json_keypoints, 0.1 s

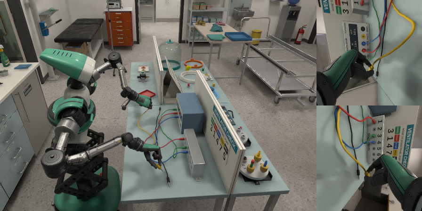R 467 -458 85, 30 -60 -74, 89 46 -1, 2, tips 16 34 124, 16 58 126, 6 44 64, -9 41 57, -21 40 52. L 505 86 88, 43 52 -73, -76 66 2, 1, tips 15 -35 124, 16 -59 125, 6 -44 64, -10 -41 57, -21 -41 52. Base. Camera 317 -1242 953, 16 83 -53, 98 -19 1
{"right": {"points": [430.9, -386.1, 173.7, 457.6, -463.1, 84.9, 477.2, -453.0, 84.8], "thumb": [15.6, 33.8, 124.0], "index": [16.4, 57.7, 125.8], "middle": [6.3, 44.0, 63.8], "ring": [-9.4, 40.7, 57.2], "little": [-21.4, 40.4, 51.9]}, "left": {"points": [453.2, 22.8, 176.3, 497.0, 92.8, 88.5, 513.1, 78.8, 88.0], "thumb": [14.7, -35.3, 124.2], "index": [15.6, -59.3, 125.5], "middle": [6.4, -43.9, 63.8], "ring": [-9.5, -41.0, 57.3], "little": [-21.3, -40.7, 51.8]}, "base": [0.0, 0.0, 0.000]}

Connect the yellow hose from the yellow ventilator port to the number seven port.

{"right": {"points": [447.4, -399.2, 174.9, 492.0, -466.4, 85.5, 507.0, -453.2, 85.3], "thumb": [18.6, 57.8, 115.0], "index": [20.2, 34.6, 114.7], "middle": [6.3, 44.8, 62.6], "ring": [-10.4, 41.5, 56.5], "little": [-21.2, 41.1, 51.6]}, "left": {"points": [471.3, -2.0, 175.5, 530.7, 54.2, 87.0, 542.3, 37.9, 86.7], "thumb": [17.7, -59.3, 114.2], "index": [19.6, -36.3, 115.5], "middle": [6.3, -44.9, 62.6], "ring": [-10.4, -41.7, 56.8], "little": [-21.0, -41.0, 51.5]}, "base": [-0.1, 0.1, 0.000]}
